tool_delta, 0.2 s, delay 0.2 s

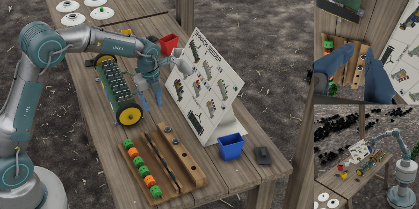R -50 1051 1253, 11 99 6, 92 -13 38, 34. Base. Camera 1196, -3 64 76, 100 5 0

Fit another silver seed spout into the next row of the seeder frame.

R408519529500499497500
